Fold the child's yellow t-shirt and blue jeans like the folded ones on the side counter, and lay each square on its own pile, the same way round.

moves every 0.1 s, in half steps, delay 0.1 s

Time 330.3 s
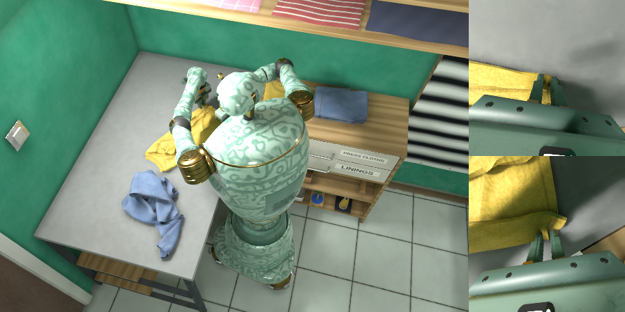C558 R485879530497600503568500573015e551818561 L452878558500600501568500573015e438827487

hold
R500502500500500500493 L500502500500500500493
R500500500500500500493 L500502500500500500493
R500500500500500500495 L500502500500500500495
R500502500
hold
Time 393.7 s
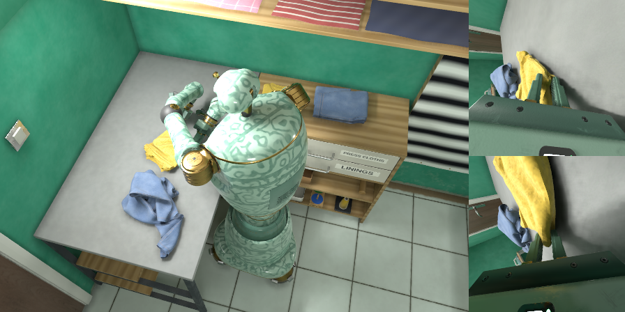C558 R446874492444558440539582543018e544855545 L415873518444557440538582542020e431808489

hold
R500500498498500500491 L500500502500500500490
hold
hold
hold
R500500496500498500495 L500500500500500500495
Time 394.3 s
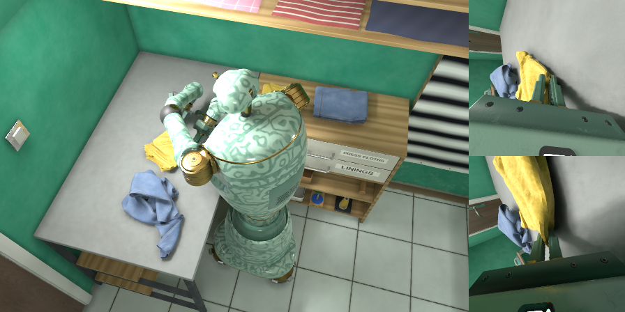C558 R445874492444558440539582542009e544855545 L415873518444557440538582543010e431809489

R500500496500498500495 L500500502500500500495
R500500498 L500500502
hold
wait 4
L498502502
L498502504
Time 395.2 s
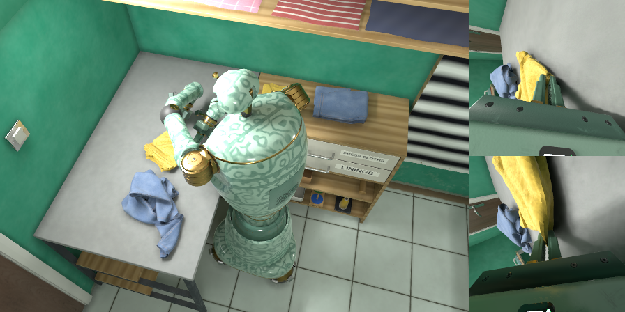C558 R446874492445558440539582543007e544855545 L415873518444557440538582543007e431809489

hold
L500500502
hold
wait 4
R498498498e495478524
Re490454548
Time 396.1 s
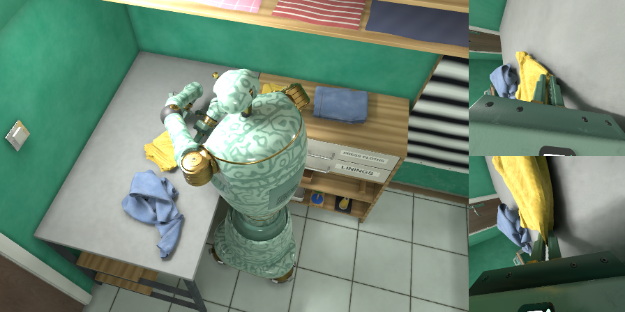C558 R446874491445558440539582543007e543853547 L415873518444557440538582543007e431809489

Re487442555
Re484438551
Re480436545
R500500498e476432541
Re474432535
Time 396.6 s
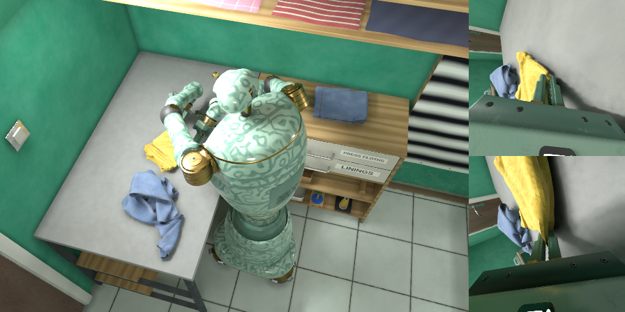C558 R445874492444558440539582542007e538836560 L415873519444557440538582543007e431809489

Re473434529
Re479452519
hold
hold
hold
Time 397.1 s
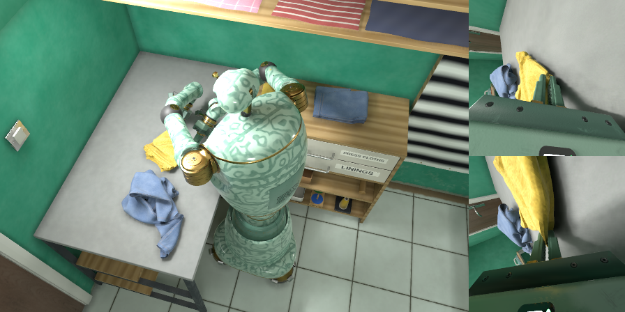C558 R445874492444558440539582542007e534827565 L415873519444557440539582542007e431809489

R500470496508500492500 L498472496508500490500
R498444494517500483500 L496444494517500481500
R496432490521500479500 L494430490521500479500
R496434490523500479500e440416501 L494432490521500479500
R494434492523500479500e434408493 L494434492523500477500
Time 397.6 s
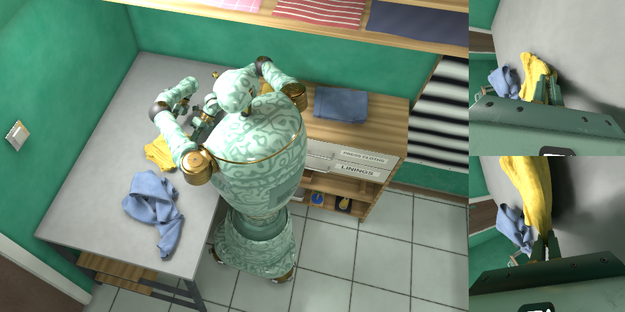C558 R445862491452571448548571552007e524812566 L414862517452571448548571552007e416794482

R493438488525500477500 L492436490523500477500
R491440486525500477500 L491436488523500477500
R491440486525500477500 L491438488525500475500
R493440488525500477500 L490440490525498475500
R492438490523498477500 L490438490523498477500
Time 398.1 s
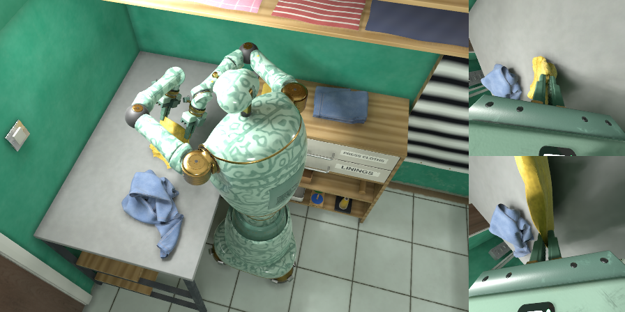C558 R442846488469589467561546565007e507788558 L412845515469589468561545565007e400785465

R492438490521498477500 L492438490521500479500
R493440488521500481500 L492440492519500481500
R493440488521500483500 L492438492519500483500
R492438490519500483500 L492438490519500483500
R494438490519500481500 L492438490519500481500
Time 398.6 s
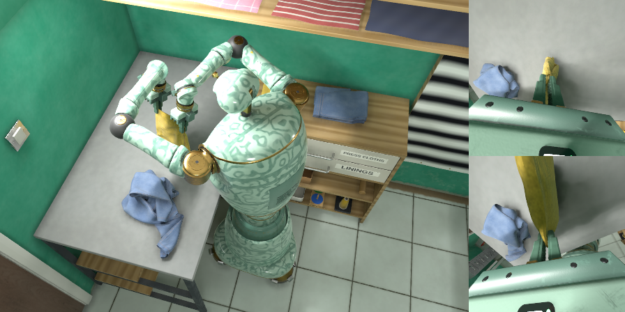C558 R440829486487598486567520572007e497768543 L409828512487598486567519571007e392779451

R494442490519500483500 L494442492517500483500
R496464492512500491500 L496464496510500490500
R500488498504500496500
L502500502
hold
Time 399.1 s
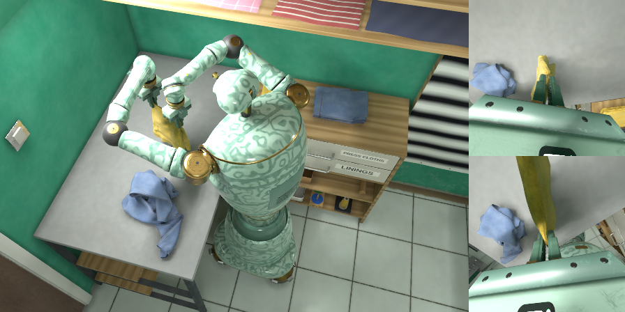C558 R439819484497600496568505573007e495761534 L408819511496600496569505573007e390778445

hold
hold
L502498498500500498500
L502498496
hold
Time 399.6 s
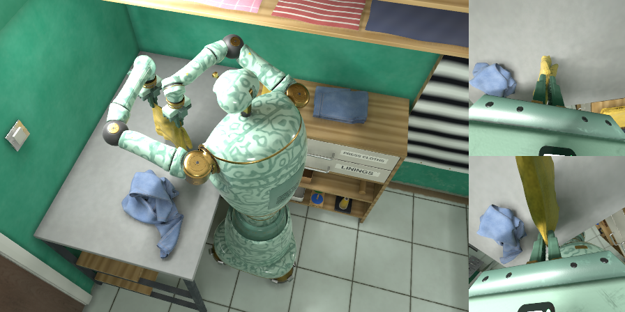C558 R439819484496600496568505573007e495761534 L408819511497600496569505573007e390778445

hold
hold
hold
hold
hold
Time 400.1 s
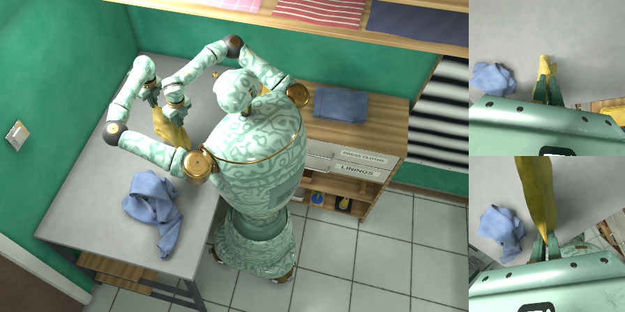C558 R439819484496600496568505573007e495761534 L408819511497600496569505573007e390778445

hold
hold
hold
hold
hold
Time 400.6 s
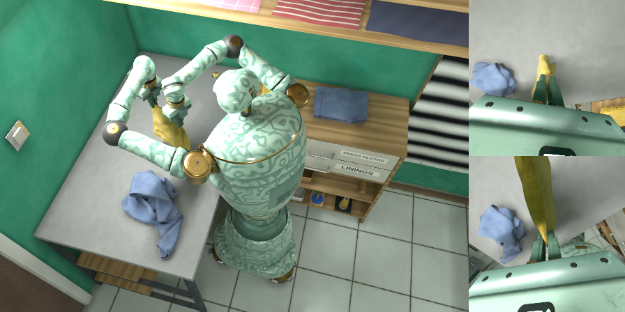C558 R439819484496600496568505573007e495761534 L408819511497600496569505573007e390778445

hold
hold
hold
hold
hold
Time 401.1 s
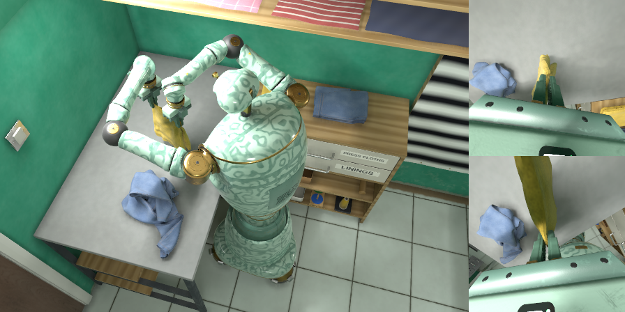C558 R439819484496600496568505573007e495761534 L408819511497600496569505573007e390778445

R502498502500498500500 L502498500500496500500
R511496519502486500500 L504494504502486500500
R520492537504476498500 L506492508502476498500e502496502
R526490545504470498500 L508490510502470498500e504492504
R526490545504468498500 L506490510504468498500e504488502
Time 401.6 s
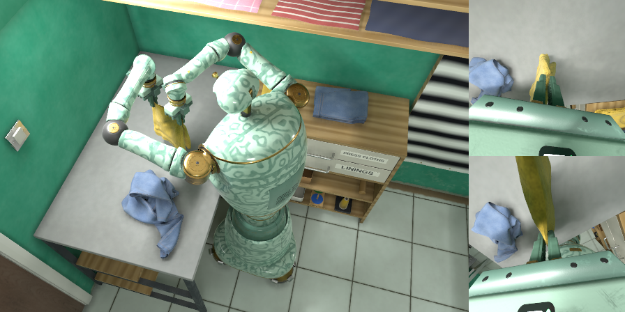C558 R441818489497600497558504581007e499760539 L409818512498600497559504581007e391776446

R526490545504470498500 L506488510504468500500e504488500
R526492545504470498500 L508490508504468498500
R524490545504468498500 L508490510502468498500
R524490543504470498500 L508492508502470498500
R522492541504472498500 L512492505504472500500
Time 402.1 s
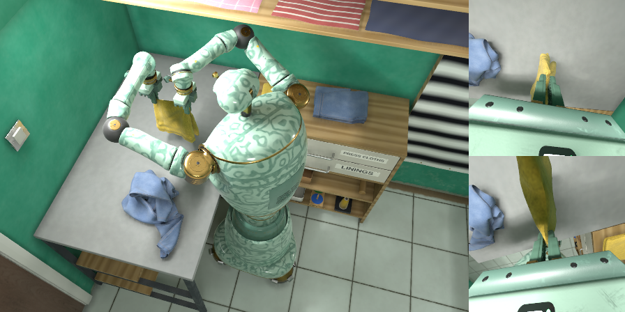C558 R448816502499600499532501595007e507757546 L410815515500600499532501595007e392773447

R520496537506472498500 L516494501504472500500
R520496535506474498500 L518494501504474500500
R520494535506474500500 L518496501506474500500
R520496537506474500500 L518496499506474500500
R518496535506474498500 L518496499504474498500
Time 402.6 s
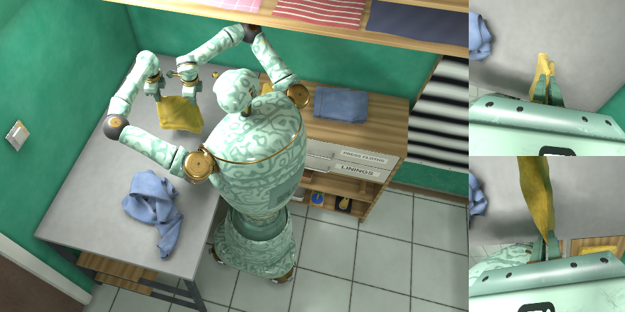C558 R454815512499600504507496600007e515755550 L415814515499600504507496600007e393770446

R518496535504474498500 L518496499504474498500
R520496535504474500500 L518496499504474500500
R520496535506476500500 L518494501504474500500
R518494537506474500500 L520494501504474500500
R516494537506472500500 L524496499504474500500
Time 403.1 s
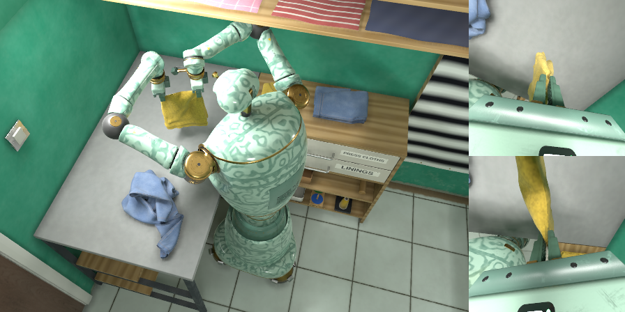C558 R459814522499600508483492598007e523753554 L419813516498600507483492598007e394766445

R516496537506472500500 L528498499504472500500
R516498537504472502500 L530496499504472502500
R514496537504470502500 L530496499504472502500
R514496537506470502500 L528496499506470502500
R512496535506474502500 L526498499504472502500
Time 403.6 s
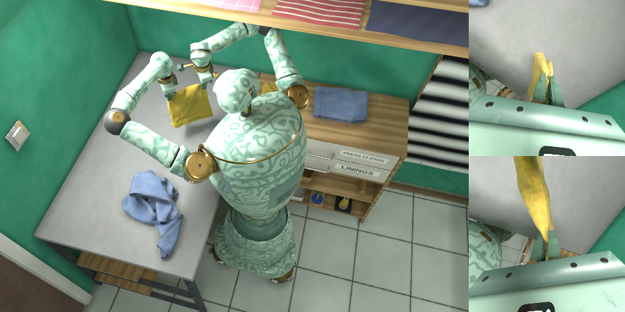C558 R463813533495599511457488590007e531753558 L427813516495599511458488590007e397761446

R509498520502484500500 L518498499502484500500
hold
hold
hold
hold
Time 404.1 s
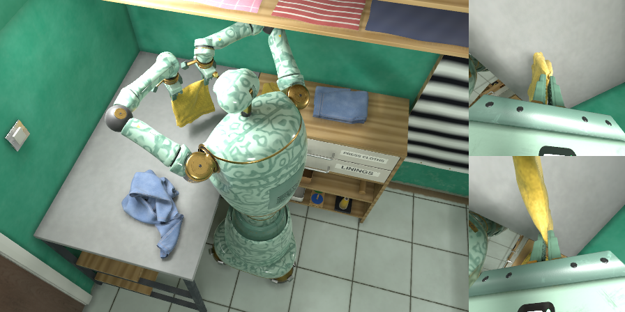C558 R464813536493599511449487585007e534754559 L429812516493599511449487585007e398759447

hold
L502498500500498500500
hold
hold
hold
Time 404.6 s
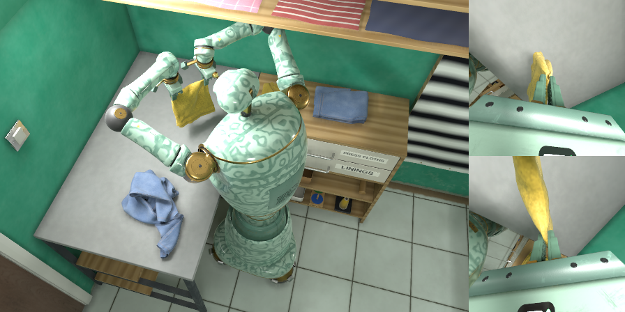C558 R464813536493599512449487585007e534754559 L430812516493599511448487585007e398759447

hold
hold
hold
hold
hold
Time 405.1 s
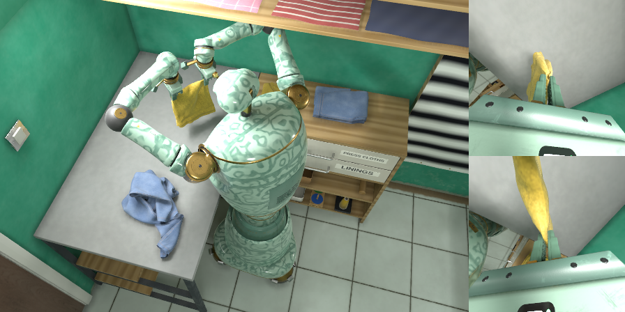C558 R464813536493599512449487585007e534754559 L430812516493599511448487585007e398759447

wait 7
Re495522512
Re493540522
Re487550523
R500498500e487546519
Re493528512
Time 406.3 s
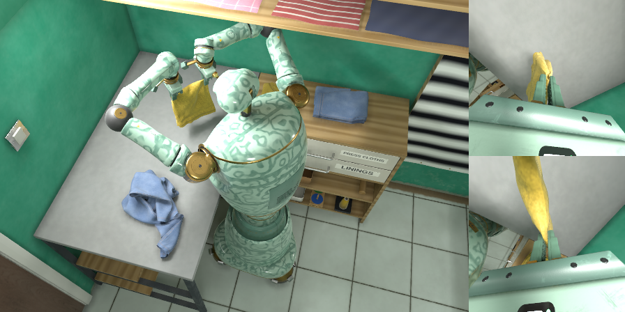C558 R464813536493599511449487585007e532763564 L430812516493599511448487585007e398759447

hold
hold
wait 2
B499499496
B497497487
B493495475
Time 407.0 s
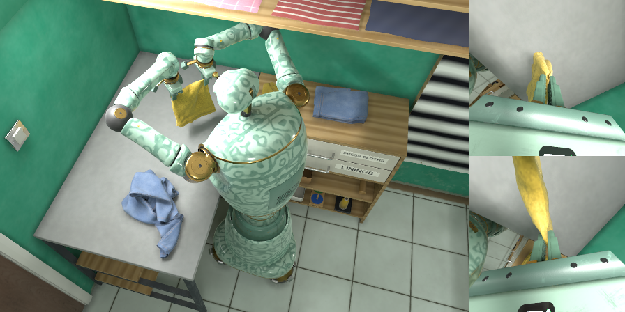C558 R465813537493599512450487585007e534764564 L431812517493599511449487585007e399759449

B490493462
B487491452
B485489443
B482488435
B481487429
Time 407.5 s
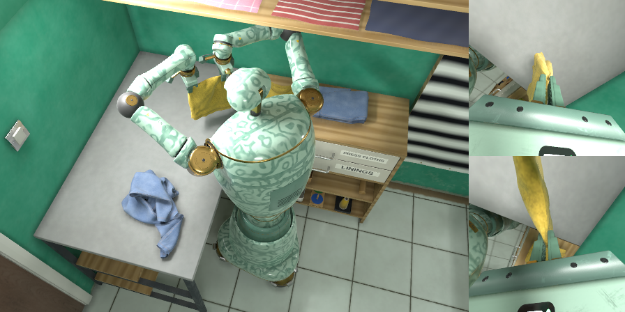C558 R490813543496599513465487593007e566764557 L453812529495599512464487592007e412759469

B479486425
B479486424
B479486423
B480487425
B481487430
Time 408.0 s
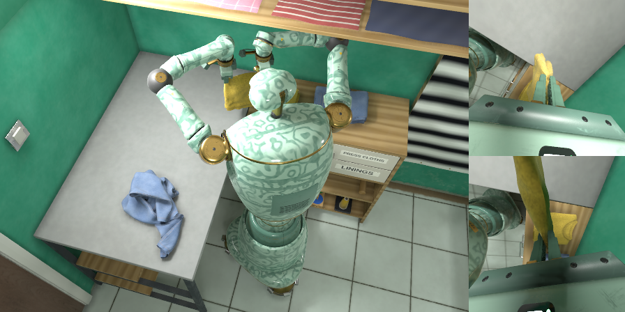C558 R534813543499599513492487599007e610764535 L494812540499599513492487599007e437759495

B482488435
B484489443
B487491452
B491493463
R498500500 B494495475
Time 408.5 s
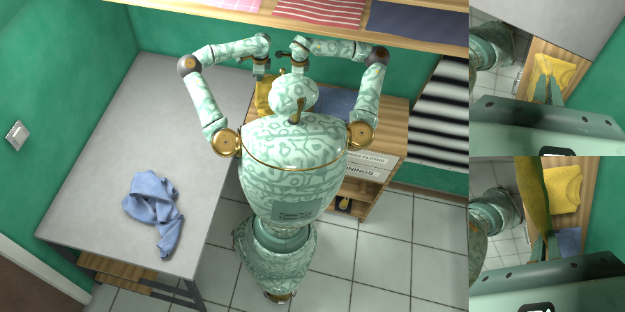C558 R567813534502599513515487598007e636764512 L528812540502599513515487598006e459759508

B497497486
hold
hold
hold
hold
